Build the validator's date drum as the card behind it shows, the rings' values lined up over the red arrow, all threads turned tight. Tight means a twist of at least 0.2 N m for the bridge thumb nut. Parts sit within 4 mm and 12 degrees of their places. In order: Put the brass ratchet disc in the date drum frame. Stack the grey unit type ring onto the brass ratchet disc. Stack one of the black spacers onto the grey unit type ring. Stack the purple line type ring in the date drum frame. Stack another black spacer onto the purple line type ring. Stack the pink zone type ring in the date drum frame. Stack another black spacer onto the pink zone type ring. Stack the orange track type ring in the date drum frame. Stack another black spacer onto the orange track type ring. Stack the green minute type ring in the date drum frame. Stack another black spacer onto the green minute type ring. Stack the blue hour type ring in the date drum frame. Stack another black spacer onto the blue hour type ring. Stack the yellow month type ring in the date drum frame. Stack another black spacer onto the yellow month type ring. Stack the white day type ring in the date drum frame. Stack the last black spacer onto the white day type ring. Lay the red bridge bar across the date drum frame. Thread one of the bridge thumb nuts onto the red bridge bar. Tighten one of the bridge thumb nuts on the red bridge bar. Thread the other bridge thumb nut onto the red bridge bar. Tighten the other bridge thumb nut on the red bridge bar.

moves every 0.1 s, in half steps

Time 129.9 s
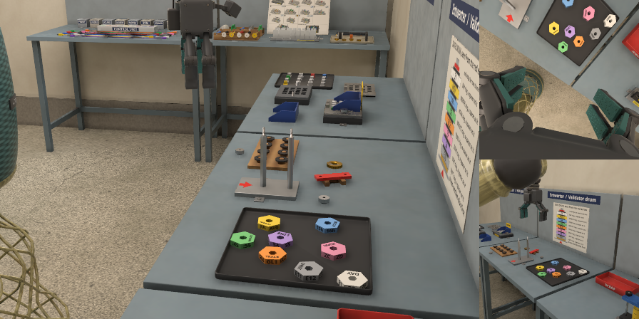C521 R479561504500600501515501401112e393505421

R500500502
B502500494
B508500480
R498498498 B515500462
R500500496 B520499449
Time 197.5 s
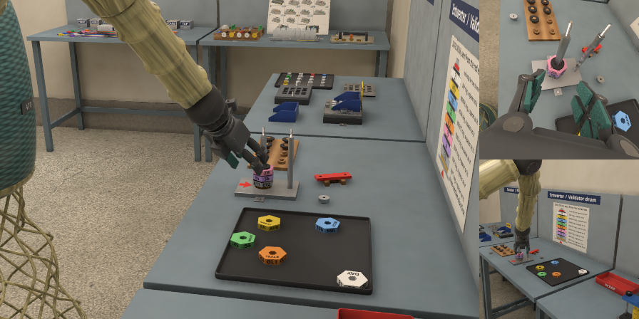C521 R504621555538573556583500444059e429496457

R510510404500452502500e490418590
R516514394498450502500e505460566
R520520384498450502500e517498532
R522528380498450502500e533516535
R522530382498448500500e547524557
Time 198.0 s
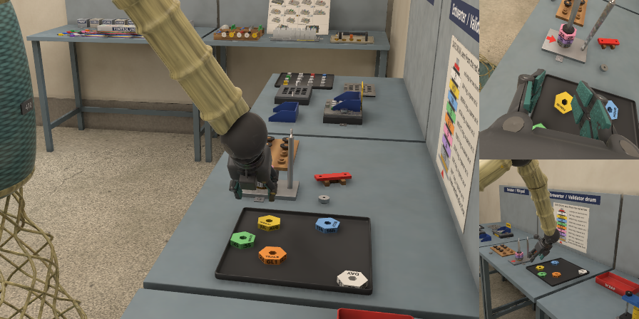C521 R508626525508574567599500487059e431488471

R524526388498448500500e557536569
R524524391498448500500e563552569
R524526393498448500500e565566559
R522524406500454500500e559570547
R517520426500462502500e547562539
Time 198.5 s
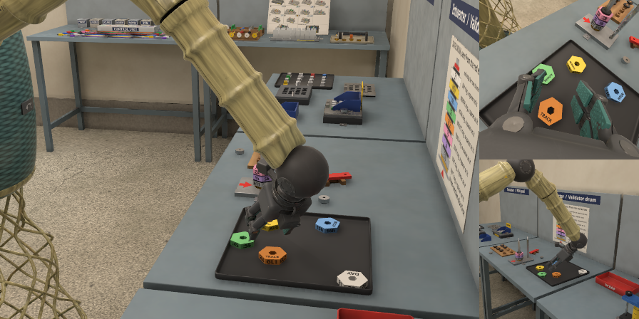C521 R514633497478574564595500532059e446502485

R511514452498472500500e535548533
R508506476498484500500e521528528
R502502492500494500500e512514520
R500500500500498500500
R500502500
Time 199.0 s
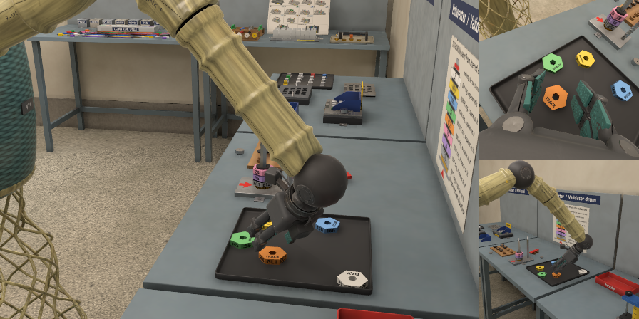C521 R515634492472574561591500542059e451509491

hold
hold
R500504506
R498510510
R498518510
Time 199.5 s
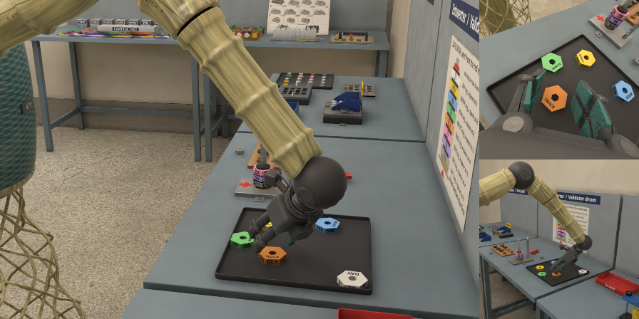C521 R515636493472574561591500542059e452509492

R498520506
R498518504
R498516502
R498510500
R500506500
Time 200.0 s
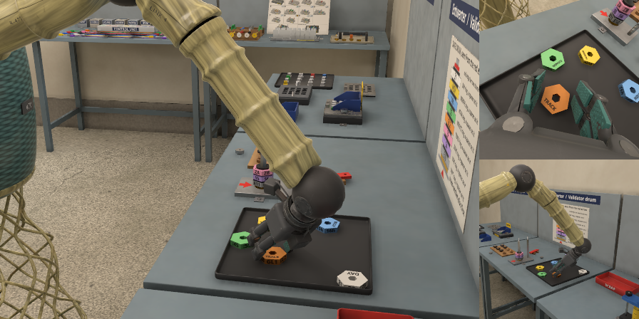C521 R515640493472574561591500542059e453512492

hold
R500500502500502500480
hold
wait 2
R500500500
hold
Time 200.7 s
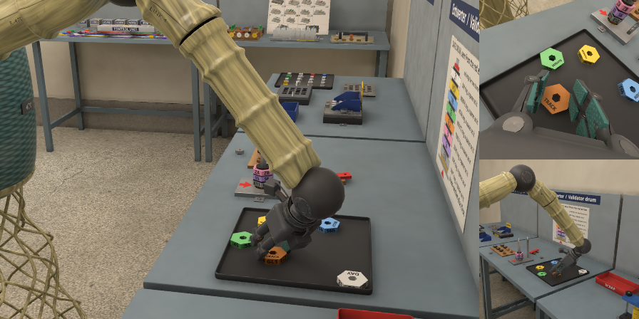C521 R515640493472574561591500541047e453512492

R498500500500500500490
hold
hold
hold
hold
R500496506500504498500
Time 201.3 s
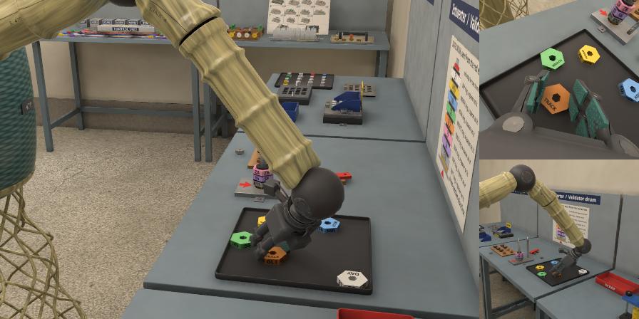C521 R515640493472574561591500541047e453512492

R500490514500512498500
R501478530500528500500
R501466546500544500500e470438507
R501458558498554500500e460422509
R499454564498560500500
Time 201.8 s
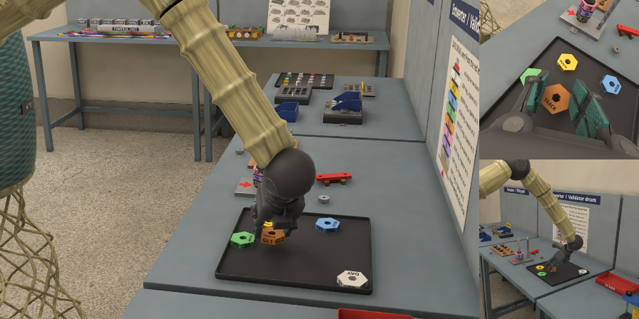C521 R515633504496574567600500506047e447500494

R501452566500562500500
R501452566500562500500
R503452564500562500500
R501454564500562498500e444428521
R501454564500564498500e444434517
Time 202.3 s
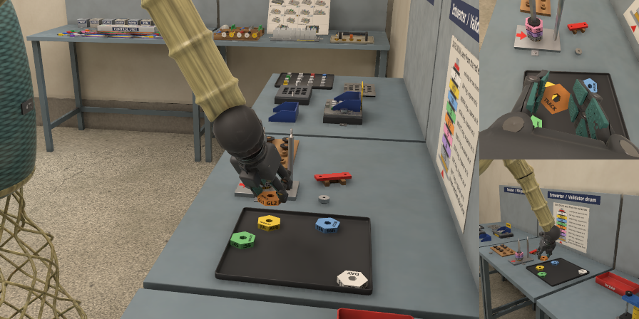C521 R516621522535574557586500449047e434479501

R501454562500562500500e446440517
R501460556500556500500e454452511
R501466552500550500500e465460539
R499468548500546500500e470464597
R501468550500546500500e469468635
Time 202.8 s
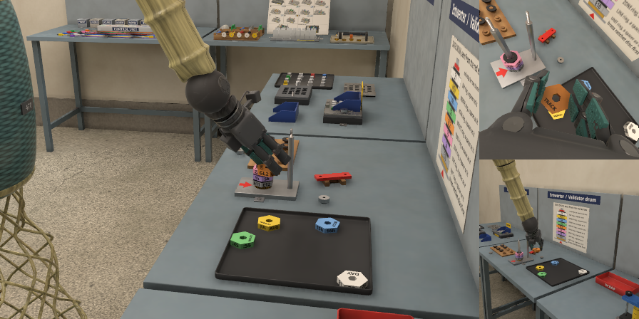C521 R516611536557574534551500414047e422465513

R501468552500546498500e465474641
R499466552500548498500e457480647
R501472544500544500500e459488633
R501486526500526500500e476496578
R500496508e493500526
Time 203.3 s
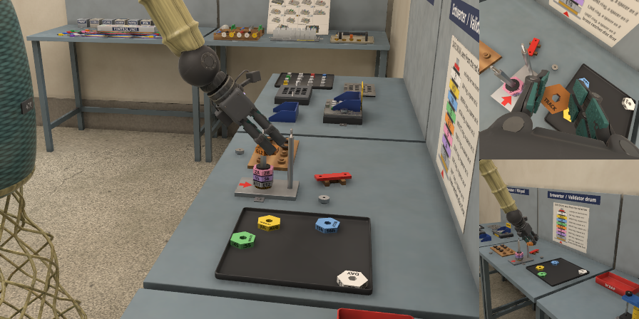C521 R515604547566574513519500402047e412461545

hold
hold
hold
hold
hold
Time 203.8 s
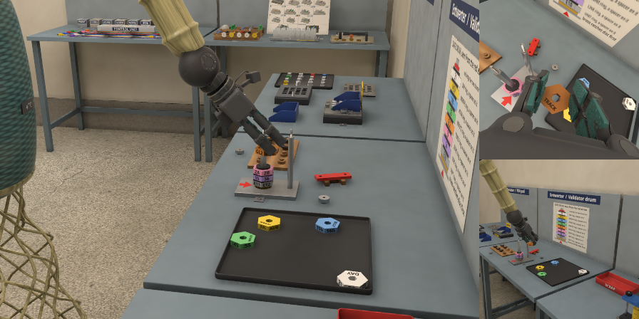C521 R516604547566574513520500402047e412461546

Re502498484
Re503496466
R500498500e505496458
Re505496458
Re507496460
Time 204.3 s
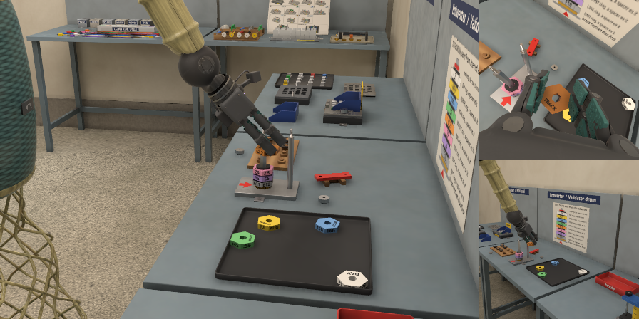C521 R516604547566574513520500402047e413460538

Re507498462
Re505500462
Re505500464
Re505500464
Re505500464
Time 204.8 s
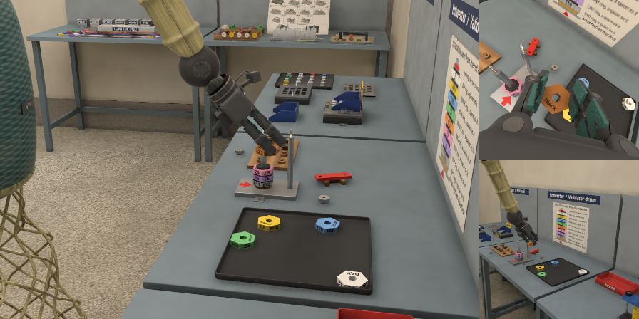C521 R516604547566574513520500402047e415460528

Re503502466
Re503502466
Re505502464
Re505504464
Re505504464
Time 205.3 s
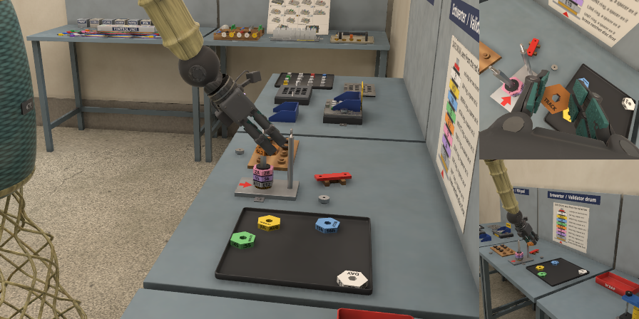C521 R516604547566574513520500402047e416461519

Re505506464
Re505506462
Re507508460
R500498500e507508458
Re507510456
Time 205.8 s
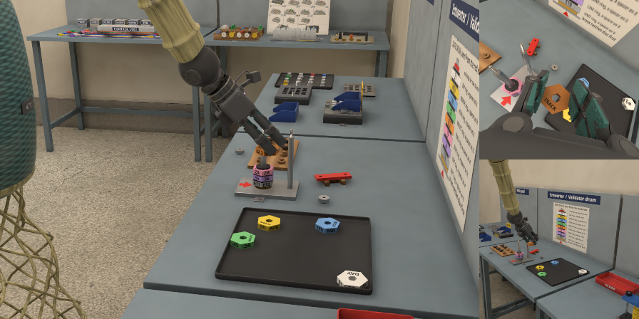C521 R516604547566574513520500402047e418462509

Re507512454
Re507514450
Re507518446
Re509520444
R500498502e509522440
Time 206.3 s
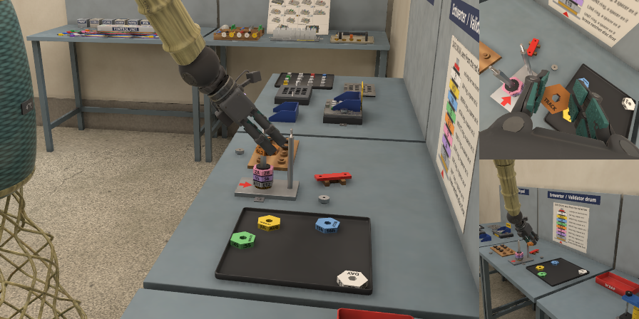C521 R516604547566574513520500402047e420466496

Re511526436
Re511532432
Re511538426
Re511540430
R500496502500502500500e505524460
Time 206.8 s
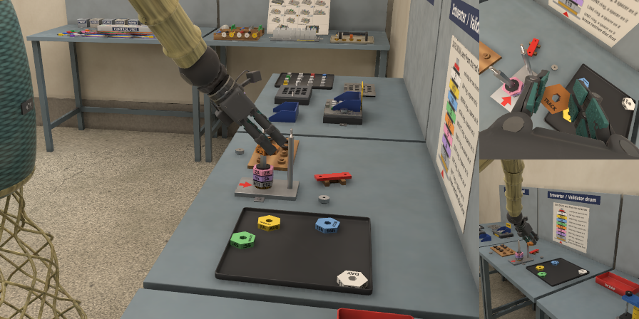C521 R516604546565574513520500402047e422475478

R500494508500506500500
R498486520500516498500
R499478528498524498500
R499474534498530500500
R499474538500532500500
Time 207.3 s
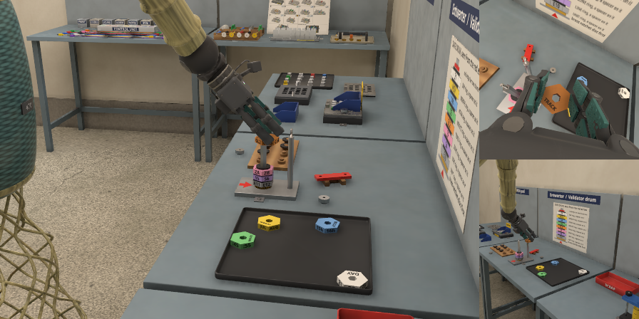C521 R515599553567574500500500400047e423471487

R499474538500534500500
R499476536500534500500
R499480536500532500500
R499482536500532500500
R499486536500532500500
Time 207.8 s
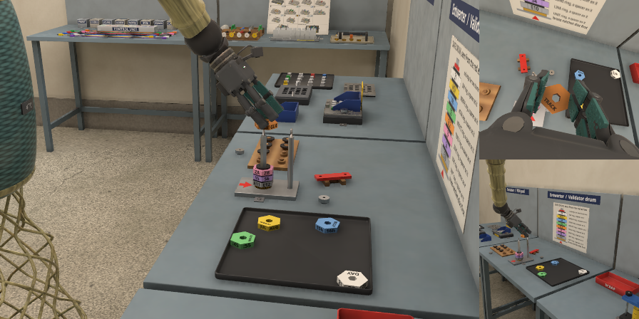C521 R515594563564574480469500405047e423467508

R497490538500532500500
R497496538500534500500
R499502536500532500500
R499508534498530500500
R497510532500528500500
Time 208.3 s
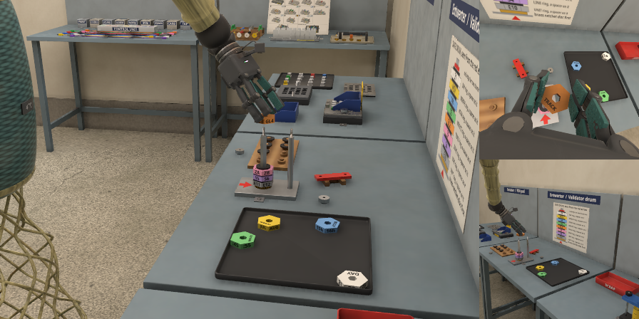C521 R514594572555574461443500418047e426469525

R497510526500522500500
R498510516500516500500
R500508508
R500504504500502500500
hold
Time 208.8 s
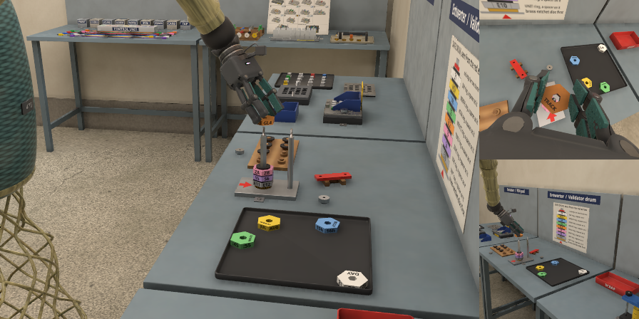C521 R514596576550574456435500424047e429473532

hold
hold
R500506500
R500514500
R500522500500502500500
R500530500
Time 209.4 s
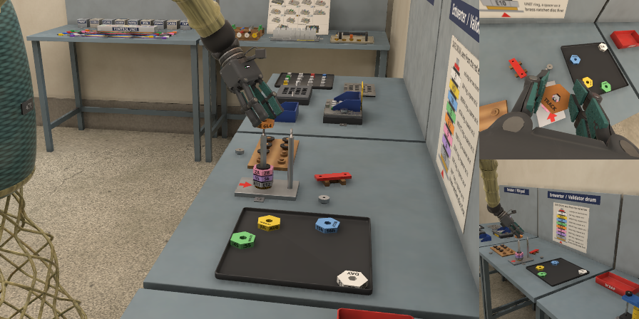C521 R514598575550574456434500424047e430474533

R500532500
R500530500
R500530500
R500538500
R500552500
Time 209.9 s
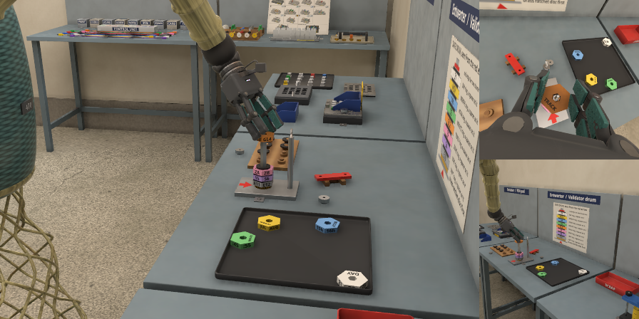C521 R514608575550575456434500425047e434479536

R500562500
R500566500
R500562500
R500544500
R500522500500498500512
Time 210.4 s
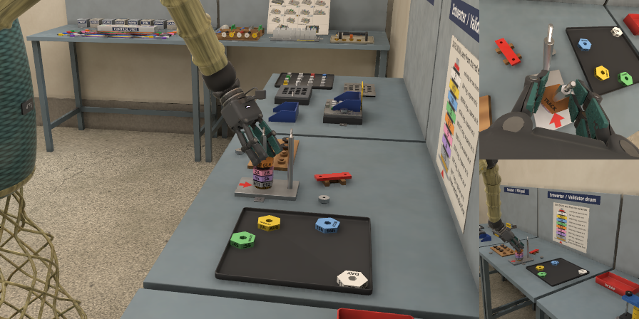C521 R514624575550574456434499425047e440488541

Re500502506
hold
hold
hold
hold
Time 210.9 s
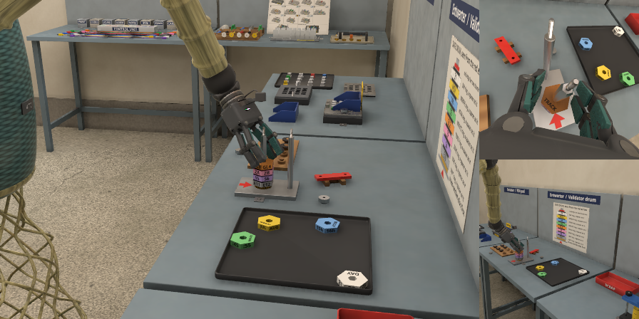C521 R514625575550574456434500424059e440488541

R494496504
R486492512
R471484531
R459480551500500500492
R461486575e506512514
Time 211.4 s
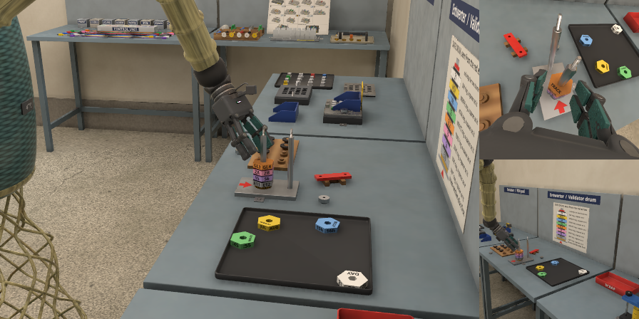C521 R508621584551574456435500424050e438486545

R474500597500500500494e528542509
R494516606e546572511
R508524612e556594513
R518528616e549598531
R524530614500498498500e529588555
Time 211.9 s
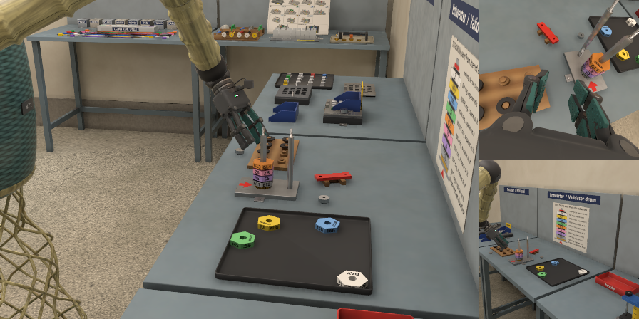C521 R508626613550575456434499425048e449505549

R526528607e529594547
R524524598e537610525
R524520576502498500500e530598515
R519516554e518574514
R513506532e508540510
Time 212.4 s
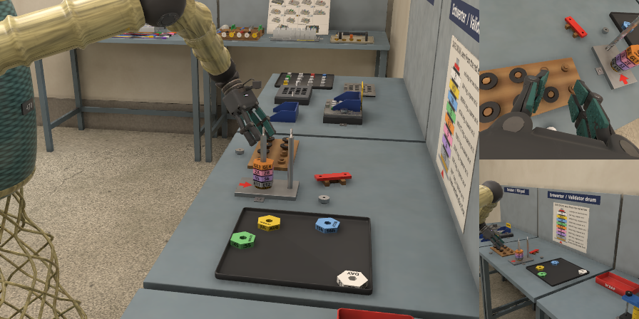C521 R514631634550575457435499424048e456530558

R506502514e502514506
R502500504e500502502
Re500500500
hold
hold
R506506494
